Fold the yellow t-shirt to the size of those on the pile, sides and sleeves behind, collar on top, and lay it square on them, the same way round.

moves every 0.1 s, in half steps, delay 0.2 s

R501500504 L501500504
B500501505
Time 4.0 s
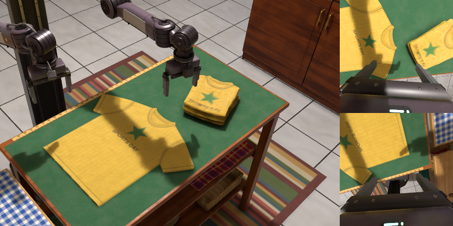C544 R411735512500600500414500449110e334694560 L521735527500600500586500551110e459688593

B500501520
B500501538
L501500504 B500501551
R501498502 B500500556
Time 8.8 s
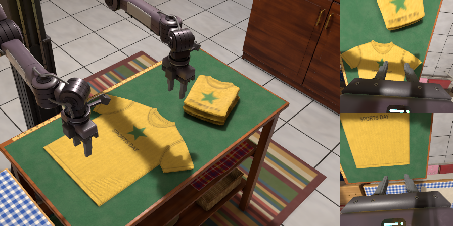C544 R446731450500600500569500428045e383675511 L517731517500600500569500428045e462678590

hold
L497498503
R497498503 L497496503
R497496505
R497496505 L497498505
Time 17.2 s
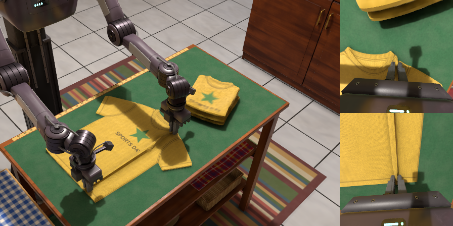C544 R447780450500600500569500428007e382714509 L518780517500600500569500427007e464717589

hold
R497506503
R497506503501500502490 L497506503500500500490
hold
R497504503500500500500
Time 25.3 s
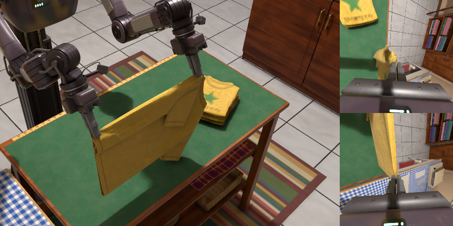C544 R460700435536585462558447438003e395705509 L532700503536585462559447439003e469708582

R476508523 L478508522
R478504522 L478506524
R480504521 L478504524
R480504521 L480502521
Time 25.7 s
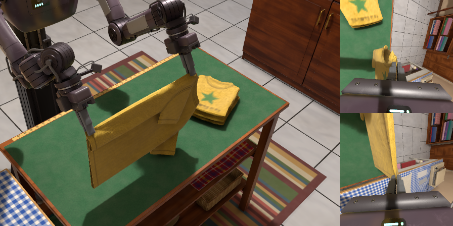C544 R455703440536585462558447438003e395709515 L527703508536585462559447439003e465713585

R482500521 L483500518
R484500516 L484500516
R489498510 L489500510
hold
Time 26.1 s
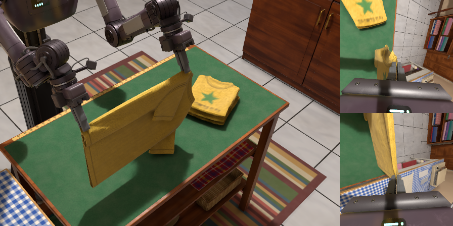C544 R451704444536585462559447438003e395712520 L523703512536585462559447439003e462716587

hold
hold
R498498501
hold
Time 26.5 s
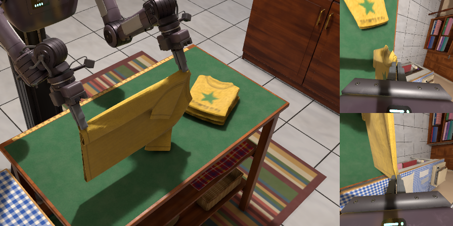C544 R450704445536585462559448438003e395713521 L522704514536585462559447439003e461717587

R498498501
hold
L499498503
hold
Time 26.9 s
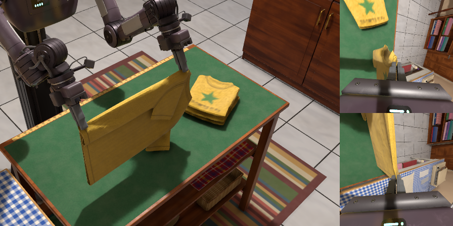C544 R450704445536585462559448438003e395713521 L522704514536585462559447439003e461717587

hold
hold
hold
hold
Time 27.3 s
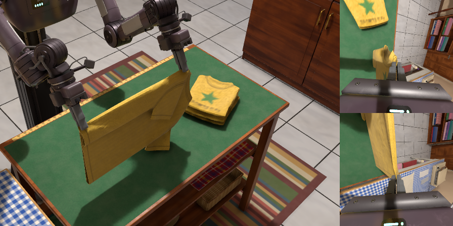C544 R450704445536585462559448438003e395713521 L522704514536585462559447439003e461717587

hold
hold
hold
hold
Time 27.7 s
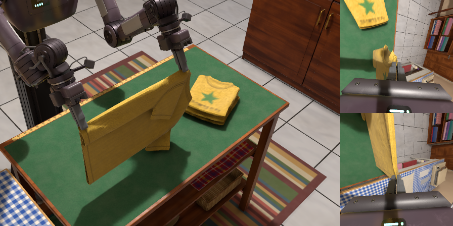C544 R450704445536585462559448438003e395713521 L522704514536585462559447439003e461717587

hold
hold
hold
hold
hold
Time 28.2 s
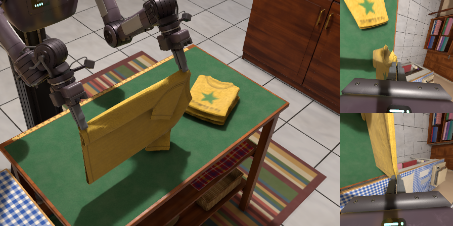C544 R450704445536585462559448438003e395713521 L522704514536585462559447439003e461717587

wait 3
Re491504490
Re484508489
Re479510488
Re479510488
R496506506497500499500 L496506506499500498500
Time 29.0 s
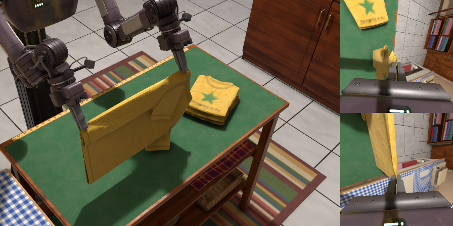C544 R450704445536585462559448438003e394714520 L522704514536585462559447439003e461717587

R490516509 L492518509
R487522513499500498500 L489524512
R486526515 L486526515
R484528516 L485528518
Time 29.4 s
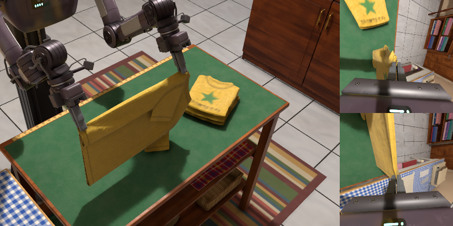C544 R449706446536585461558447439003e390717521 L521707514537585462559447439003e460719589

R483530518 L483530518
R481530519 L481530519
R480530521 L480530521
R476530523 L477530525
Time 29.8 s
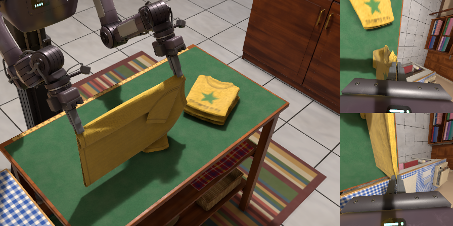C544 R446713450537585461558447439003e386721526 L518713518537585462559447439003e456723594

R475528525 L475528525
R471528528 L471528528e480520540
R470526531497500499500 L468528532499500498500
R467526534 L469526533
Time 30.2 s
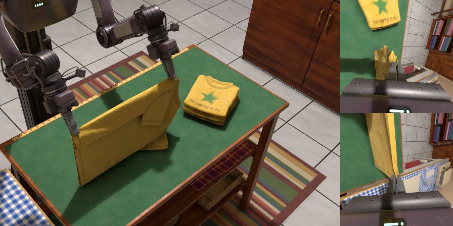C544 R441720455537585461558447438003e381726532 L513720523537585461559447439003e451728601

R467528534 L467528534497502499500
R468532532499500498500 L469532533497500499500
R468534532497500497500 L470534531497500497500
R468536532 L470536531
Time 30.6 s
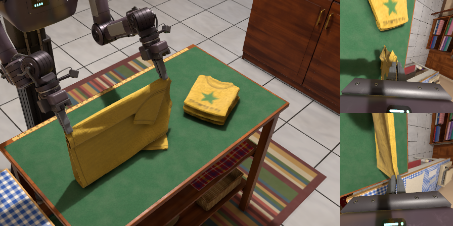C544 R434726462537584460558446439003e374730541 L506727530538584460558445439003e445732612

R470538529497500497500 L468538532497500497500
R470540529 L470540529
R470542529497500497500 L470540531497500497500
R470542529 L470542531497500497500
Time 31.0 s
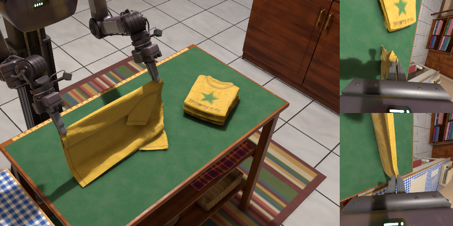C544 R428735469539582458556443440003e362734550 L499735537539582459556443440003e440734626

R470540529497498497500 L470542529497500497500
R470540529497500497500 L470540529497500497500
R470540529497500497500 L470538531497500497500
R470540531496500495500 L470538529497500497500
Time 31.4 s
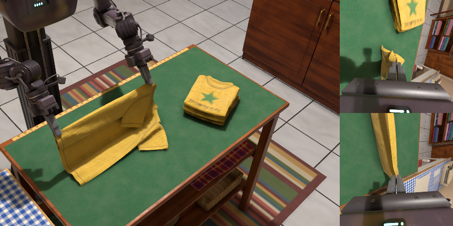C544 R421744475541580457556441442003e343734554 L493745544541580457555440442003e442731645

R470538531496500495500e382448461 L471538528497500497500
R470538529497500497500e401444463 L471538528497500497500
R471536528497500497500e416440456 L471538528497502497500e583430536
R473536528497500497500e431442458 L471536528497500497500e571440518
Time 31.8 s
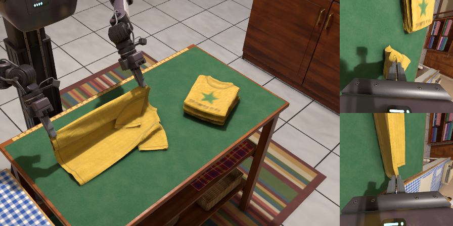C544 R415754482543578455554438443003e315725547 L487753550543578455554438443003e458720664

R473534526496500495500e449452473 L471536528497500497500
R471532527 L474534530497500497500
R471530527497500497500 L474530530497500497500
R473528526496500499500 L476528529
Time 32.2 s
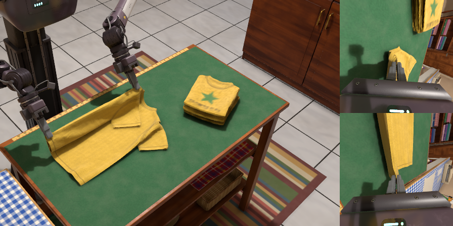C544 R409762488545576453552435445003e299713540 L481762556544576453552435445003e474706668

R473526526 L475528527499498498500
R474524523497500499500 L477524525499498498500
R477524520 L476522523
R478522522 L478522522499500498500
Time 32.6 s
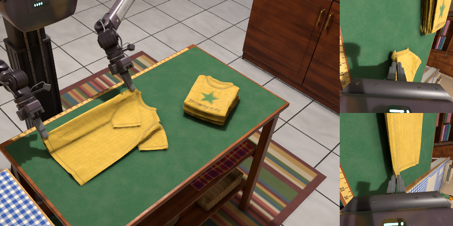C544 R404768494545575452552434446003e294708540 L476768562546575452552434446003e475705668

R480518521 L480520521
R481516519499500498500 L481516519
R482516516 L483514518
R489510510 L489508512497500499500
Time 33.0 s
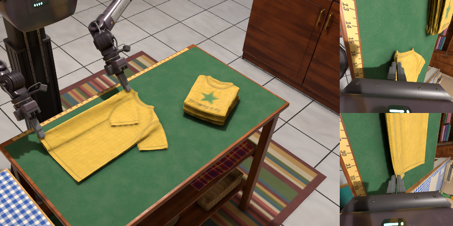C544 R399773499546575452552433446003e291705542 L471773567546575452551433446003e472707669

hold
R499498503 L498500501
hold
hold
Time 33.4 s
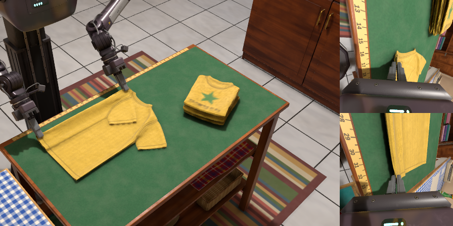C544 R398775501546574452551433446003e290703543 L469775569547574451551433447003e471707670

hold
L500498500
hold
L500500500
R498500501
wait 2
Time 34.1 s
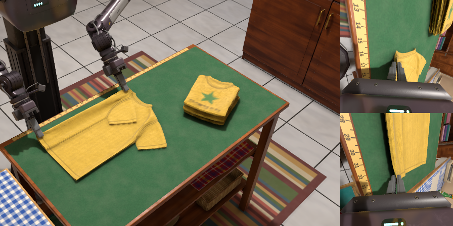C544 R398775501546574452551433446003e290703543 L469775569547574451551433447003e471707670

R498498501500500500521 L498498501500500500521
hold
hold
hold
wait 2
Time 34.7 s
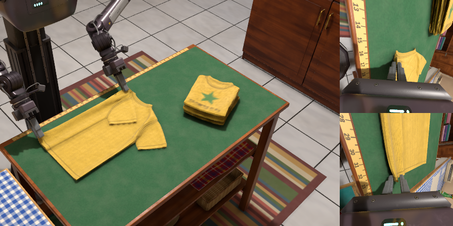C544 R397774501546574452551433446024e290703543 L469775569546574452551433446008e471707670

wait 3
R496494506 L496494506
R492490509 L490490509
R489484512 L488486515
R486482515 L486482515
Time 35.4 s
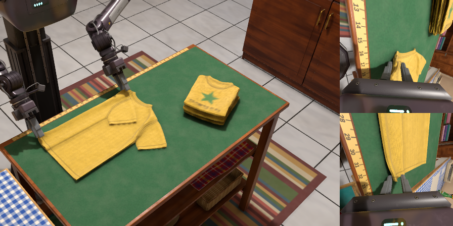C544 R397774501546574452551433446024e290703543 L469774569546574451551433446024e471707670

R483480518 L484478516
R479476520 L481476519
R477472520 L478472524
R478472522 L478472524
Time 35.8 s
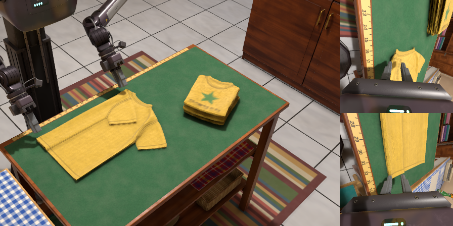C544 R394770504546574452551433446024e287699544 L466770572546574451551433446024e470706672

R486482515 L486484515
hold
hold
L500500500
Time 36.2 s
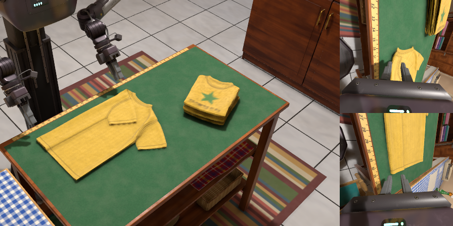C544 R390765508546574452551433446024e284693544 L462765576546574451551433446024e468705674

hold
hold
hold
hold
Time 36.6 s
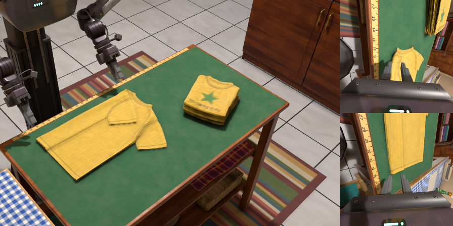C544 R390765508546574452551433446024e284693544 L462765576547574451551433446024e468706674

R500500500
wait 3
Re501504529
Re501506554
Re504506562
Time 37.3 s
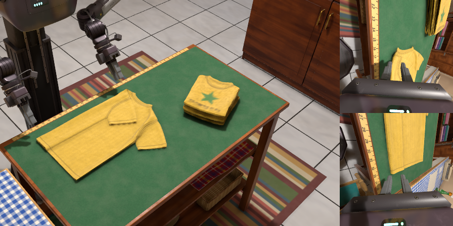C544 R390765508546574452551433446024e284693544 L462765576547574451551433447024e468706674

Re506506561
R499500503500500500506e509506560 L500498500500500500506
R503498497501500502500e511510540 L504496492503500501500
R510494491503502503500 L509492482506500504500
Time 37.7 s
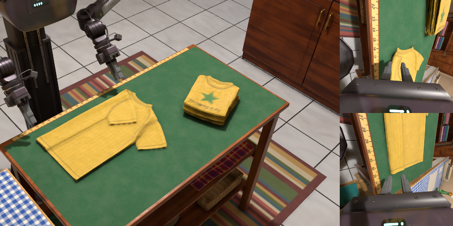C544 R390765508546574452551433446024e285694557 L462765576547574451551433446024e468706674

R516490484506502506500 L514490472507500508500
R518488479509500508500 L518490467507502508500
R524488477509498510500 L521488461509500510500
R525486475509500510500 L522486459509500510500
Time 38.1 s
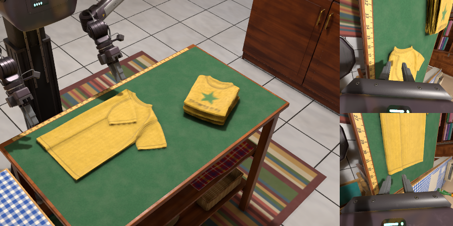C544 R393764506543577454553437444030e288698561 L465764572543578454554437444030e469707672

R525486475509500510500 L522484457509500510500
R524488477509500510500 L520486460509500510500
R522490476509500510500 L522490463509500510500
R525492473512500511500 L527492460510500511500
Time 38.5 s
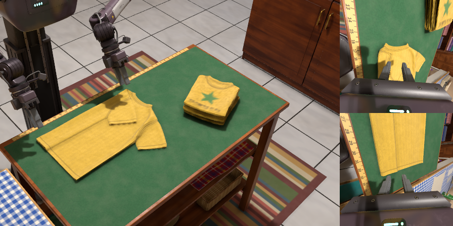C544 R399761500537584460558445440030e294707557 L470761562538584461558446439030e470710668

R530494471513500513500 L534492451512500511500
R538496468513500515500 L538496443513500513500
R541500465516498516500 L538498437513502515500
R541502463518498515500 L536500436513500515500
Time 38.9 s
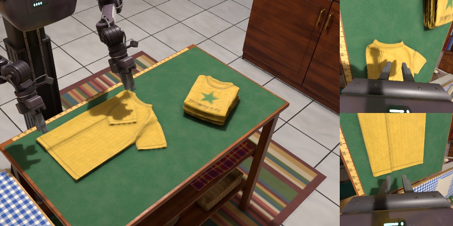C544 R404760493529590467562456435030e320725569 L476759552531590469562457435030e447726658

R538502462516500516500 L536500436515500514500
R538500462514500516500 L534500438515500514500
R538502462515500514500 L534500438513500515500
R536502463515500512500 L534502438513500513500
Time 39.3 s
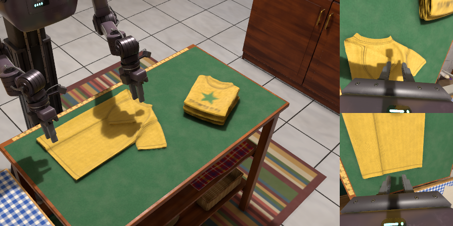C544 R414760484518596480566473431030e350733564 L485760537519596480566472430030e443734632

R535504465513500513500 L535504440513500513500
R534506468510500511500 L532504445510500511500
R530506469508500510500 L529504448509500508500
R527510472507502508500 L529508453508500506500
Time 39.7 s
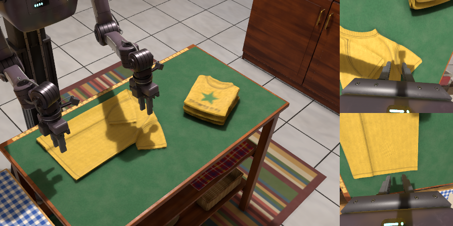C544 R422762475509599491569488428030e364733549 L492761523509599491568487428030e448731609

R524516477506502506500 L527514455506500506500
R523522480504500505500 L524520458504500505500
R521524480503500503500 L522524463504500505500
R518526484503500501500 L519526468
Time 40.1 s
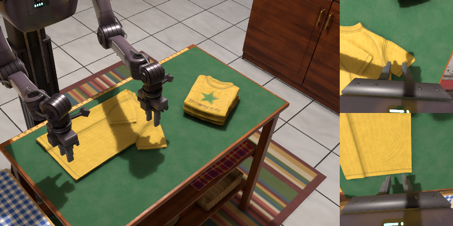C544 R428765469502600497569496427030e371731538 L498764512503600497569496427030e453724594

R514524485503500501500 L518526473503500501500
R511522490 L514524479503500501500
R510516492501500502500 L511518482501500502500
R503508497
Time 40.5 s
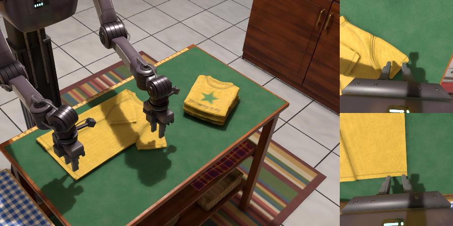C544 R432771465500600499569499427030e373729532 L503771504501600500569500427030e456717584

R502500499 L500500500
hold
hold
hold
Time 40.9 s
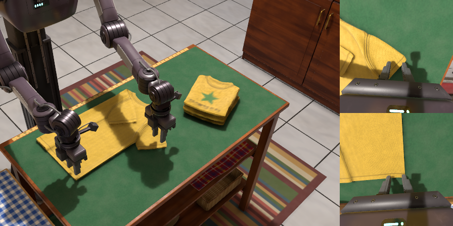C544 R433773464499600500569500427030e373728529 L504773502500600500569500427030e458714581

hold
L501498504
hold
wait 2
R499504503 L501504504
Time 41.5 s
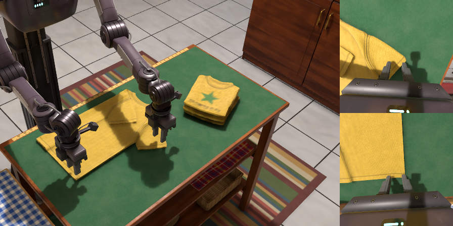C544 R433773464500600500569500427030e373728529 L504773502500600500569500427030e458714581

R501512502 L502510506
R501516502 L503514508
R500516500 L503518508500498500500
R500514500501500497500 L504516507
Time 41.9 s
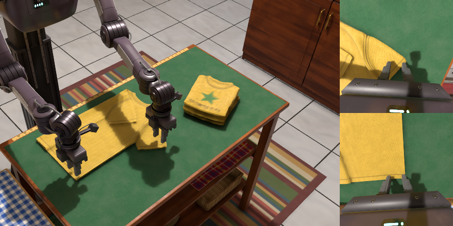C544 R433775464499600500569500427030e373728529 L504774503500600500569500427030e458714581

R501512502 L504512505
hold
hold
hold
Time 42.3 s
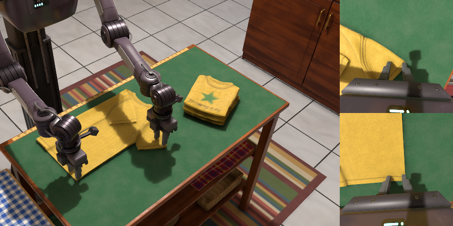C544 R434778463500600500569500427030e372728529 L505778504500600500569500428030e458713581

hold
hold
hold
L497498503
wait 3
L499500503
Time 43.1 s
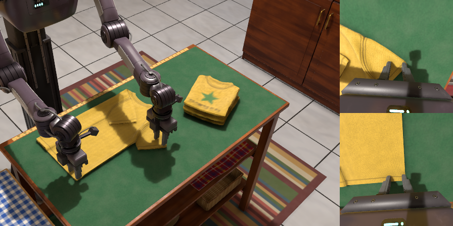C544 R434778463501600500569500427030e372728529 L505778504500600500569500428030e458714581

R501502502 L499502503
R499504503 L499504503
R499506503 L499504503
R499506503 L499504503
R499504503 L499504503
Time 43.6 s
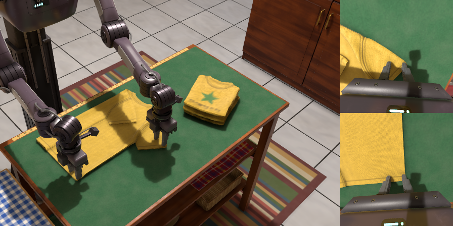C544 R434779463501600500569500427030e372728529 L505779504500600500569500428030e458713581

R498504501 L499506504
R499506503 L499506504
R499506503
hold
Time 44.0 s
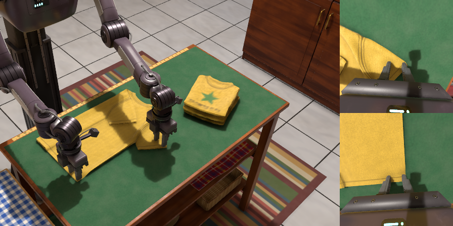C544 R434780463501600500569500427030e372728528 L505780504500600500569500428030e458713581

R499506503500500500495 L499504503500500500495
hold
L499506504
R499504503
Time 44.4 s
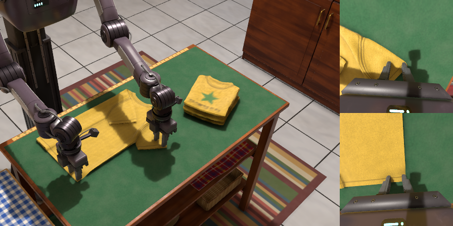C544 R434780464501600500569499427030e372728528 L505780504500600500569500428030e458713581

hold
R499506503500500500497
R499506503500498500494 L499504504500500500495
hold
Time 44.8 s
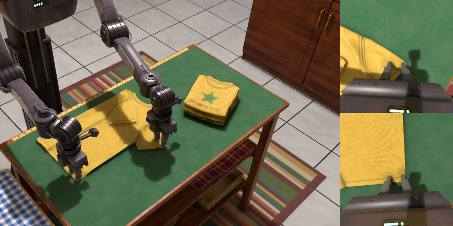C544 R434780464501600500569499427023e372728528 L505780504500600500569500428025e458713581

R498504501500500500500 L497506505501500502497
hold
R499504503500500500495 L499506504502500499497
R499504503
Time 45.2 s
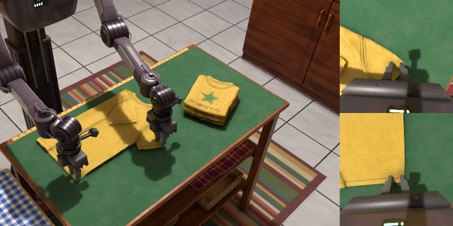C544 R434780463501600500569499428020e372728528 L505780504500600499569500428018e458713581

L497506505500500500497
hold
R499504503500500500495 L497506505500500500497
hold
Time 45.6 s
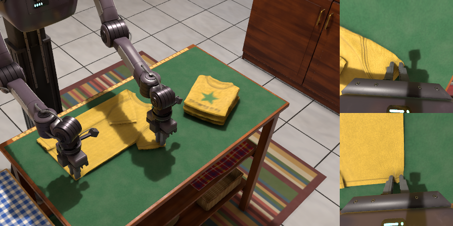C544 R434780463501600500569499428016e372728528 L505780504500600500569499428013e458713581

R499506503500500500497
hold
R499504503501500502497 L497506505501500502497
hold
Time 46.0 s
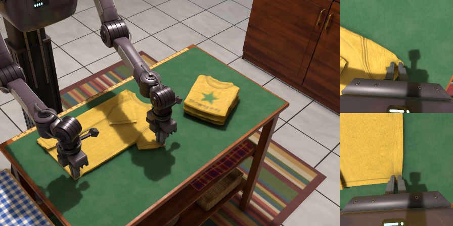C544 R434780463501600499569499428007e372728528 L505780504500600499569499428011e458713581

R499504503502500499505 L499506504502500499497
hold
R497506503500500500495 L497506505
hold
